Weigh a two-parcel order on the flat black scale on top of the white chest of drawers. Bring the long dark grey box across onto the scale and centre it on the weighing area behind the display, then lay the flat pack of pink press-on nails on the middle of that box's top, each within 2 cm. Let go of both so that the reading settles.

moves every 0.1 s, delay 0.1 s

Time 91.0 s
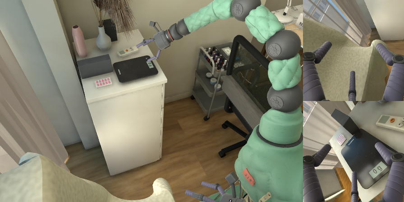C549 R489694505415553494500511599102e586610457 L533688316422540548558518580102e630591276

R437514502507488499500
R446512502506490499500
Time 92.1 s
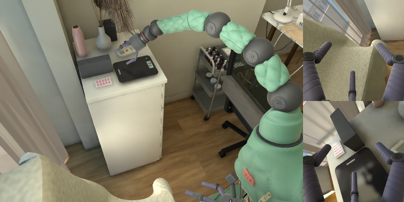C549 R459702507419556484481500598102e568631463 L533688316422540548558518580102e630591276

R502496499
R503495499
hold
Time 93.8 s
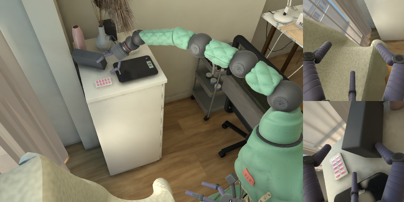C549 R437711499419556483480500598102e554652459 L533688316422540548558518580102e630591276

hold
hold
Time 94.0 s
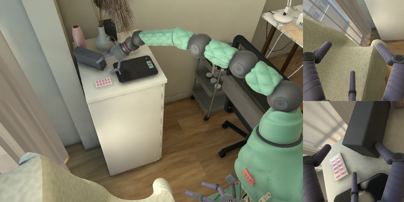C549 R436711499419556483480500598102e554652458 L533688316422540548558518580102e630591276

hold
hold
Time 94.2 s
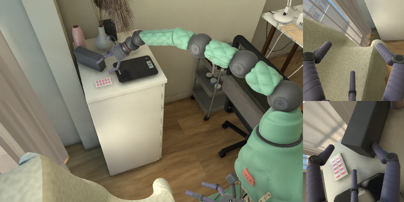C549 R437711499419556483480500598082e554652459 L533688316422540548558518580102e630591276

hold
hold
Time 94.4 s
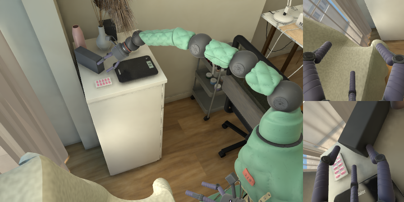C549 R436711499419556483480500598067e554652459 L533688316422540548558518580102e630591276

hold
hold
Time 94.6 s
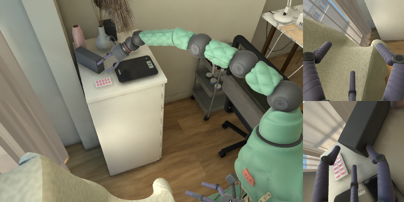C549 R436711499419556483480500598067e554652459 L533688316422540548558518580102e630591276

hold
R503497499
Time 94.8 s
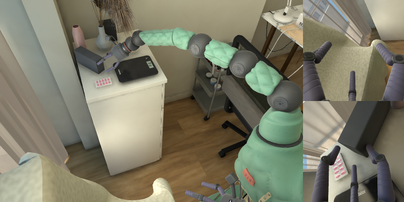C549 R436711499419556483480500598067e554652459 L533688316422540548558518580102e630591276

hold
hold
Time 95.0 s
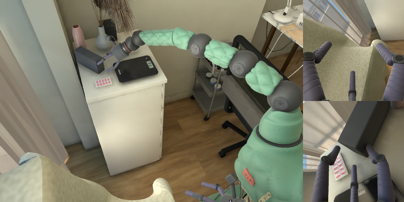C549 R437711499419556483480500598067e554652459 L533688316422540548558518580102e630591276

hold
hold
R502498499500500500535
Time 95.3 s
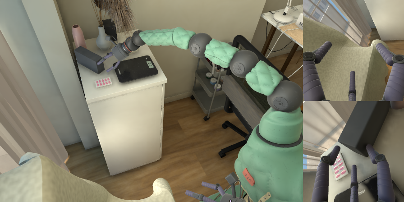C549 R437711499419556483480500598067e554652459 L533688316422540548558518579102e630591276

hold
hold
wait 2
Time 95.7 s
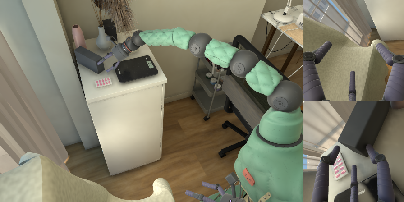C549 R437711499419556483480500598067e554652459 L533688316422540548558518579102e630591276

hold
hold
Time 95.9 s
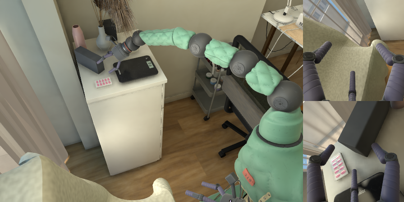C549 R437711499419556483480500598099e554652459 L533688316422540548558518579102e630591276

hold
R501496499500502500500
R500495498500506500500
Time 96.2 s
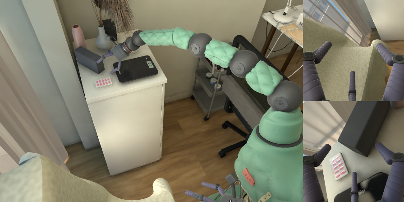C549 R437711499419556483480500598102e554652459 L533688316422540548558518579102e630591276

R499494497500511500500
R498494496500517500500
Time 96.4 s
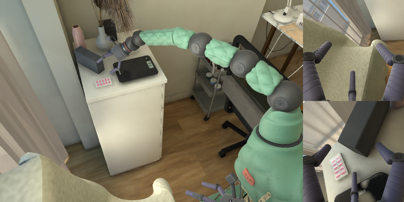C549 R437711499418556485482500598102e554650458 L533688316422540548558518579102e630591276

R498494496501520500500
R499494496501523500500
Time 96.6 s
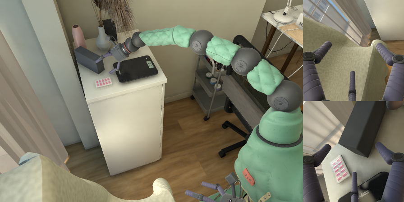C549 R436710498417556491490501599102e554646457 L533688316422540548558518580102e630591276

R499495497501523500500
R499495498500524500500
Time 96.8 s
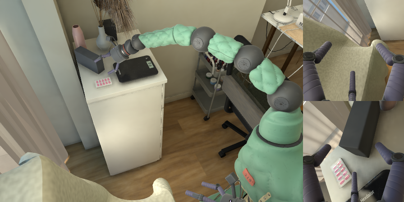C549 R435710498417556501502500600102e555641454 L533688316422540548558518580102e630591276

R498496498500523500500
R498495498500524500500
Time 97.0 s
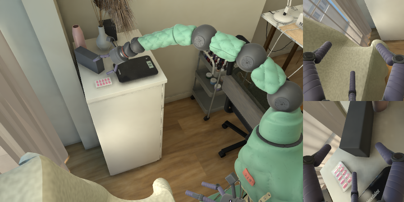C549 R435709497418556512515500599102e555638452 L533688316422540548558518580102e630591276

R497495498500523500500
R497495499500522500500
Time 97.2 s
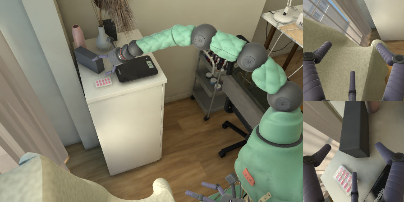C549 R434709497420556523527500596102e554635449 L533688316422540548558518580102e630591276

R496497500500520500500
R491499501500518500500
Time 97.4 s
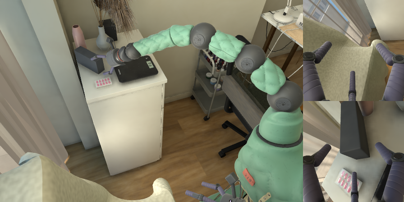C549 R433708497423555532539500592102e551633448 L533688316422540548558518580102e630591276

R484501503501515499500
R478504507500510499500
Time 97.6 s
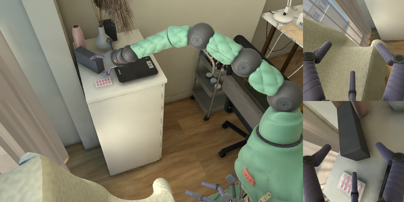C549 R432708498427556540549501587102e549633446 L533688316422540548558518580102e630591276

R475507510
R478507511500502500500
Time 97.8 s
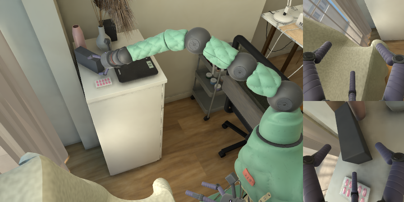C549 R428709499431556545555500584102e546638444 L533688316422540548558518580102e630591276

R484506509
R491502506
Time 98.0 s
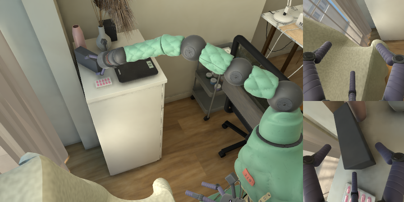C549 R424711501432557546556500583102e543645443 L533688316422540548558518580102e630591276

hold
hold
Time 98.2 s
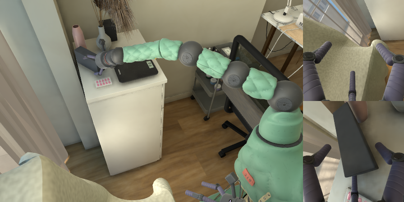C549 R422712502432556547556500583102e541651442 L533688316422540548558518580102e630591276

R502498499500500501465
R502497499
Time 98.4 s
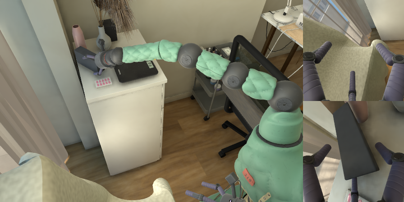C549 R421712502432556547556500583102e541652442 L533688316422540548558518580102e630591276

hold
hold
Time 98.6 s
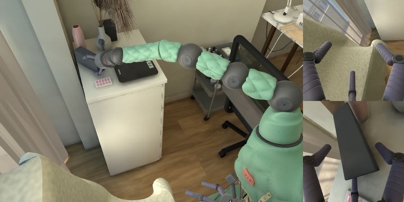C549 R421712502431556546556500583102e541652442 L533688316422540548558518580102e630591276

hold
hold
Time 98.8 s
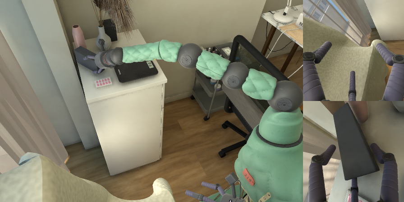C549 R421712503431556547556500583076e541652442 L533688316422540548558518580102e630591276

R502498498
hold
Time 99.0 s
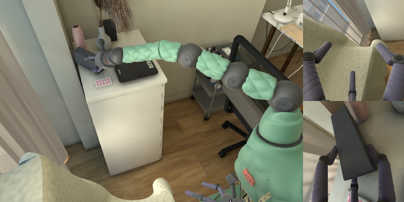C549 R421712503431556547556500583070e541652442 L533688316422540548558518579102e630591276

R502498498500500500496
hold
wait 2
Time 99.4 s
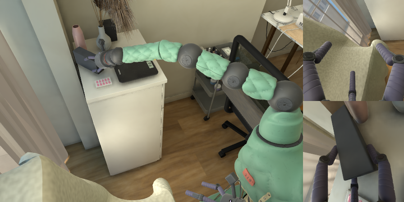C549 R421712503431556547556500583070e541652442 L533688316422540548558518580102e630591276

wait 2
R506489498
R510480497
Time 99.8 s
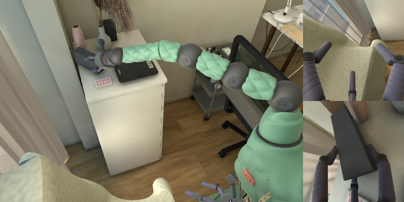C549 R421712502431556547556500583070e541652442 L533688316422540548558518580102e630591276

R513472496
R513468496
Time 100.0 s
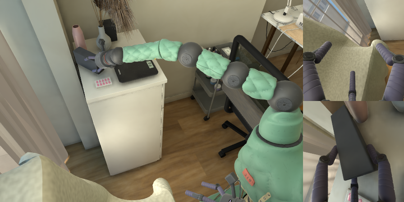C549 R422711502432556546556500583070e542650442 L533688316422540548558518579102e630591276

R511476497
hold
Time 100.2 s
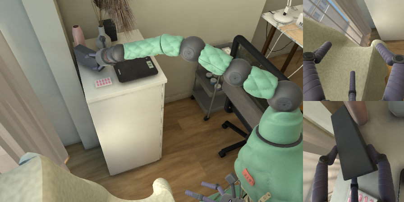C549 R424706502432556546556500583070e543643443 L533688316422540548558518579102e630591276

hold
R502496499
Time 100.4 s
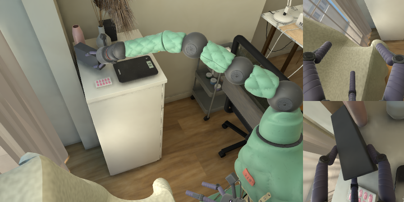C549 R425703501432556546556500583070e544640443 L533688316422540548558518580102e630591276

hold
hold
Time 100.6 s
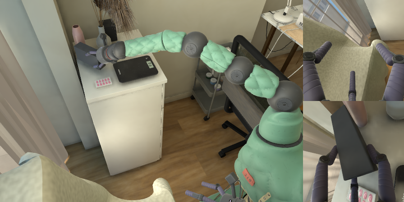C549 R425703501432556546556500583070e545640443 L533688316422540548558518579102e630591276

hold
R502496499501500501500
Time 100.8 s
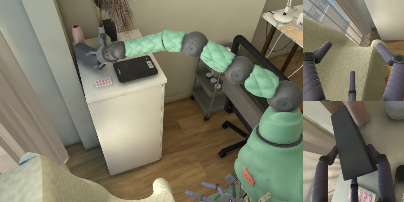C549 R425703501432556546556500583070e545640443 L533688316422540548558518579102e630591276

hold
hold
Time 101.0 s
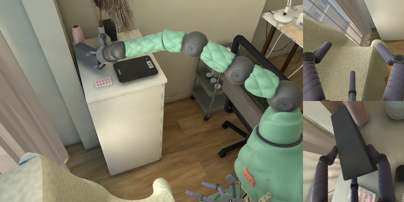C549 R425703501432556546556500583070e545639443 L533688316422540548558518579102e630591276

hold
hold
